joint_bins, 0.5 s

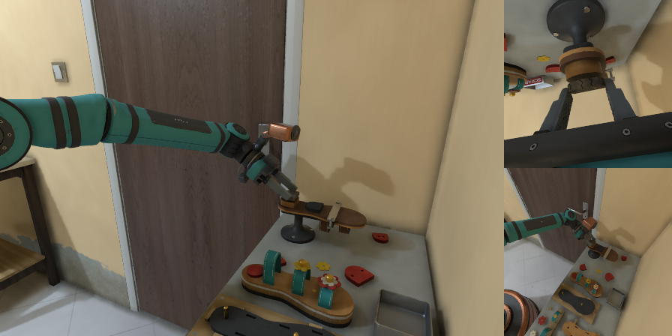R joints -11 23 83 -58 66 93, 950 2 130, 40 -71 -58, 87 50 -1, 47. Camera 414 -575 459, 55 78 -32, 82 -58 0

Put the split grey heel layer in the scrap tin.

151 121 133 139 119 115 84
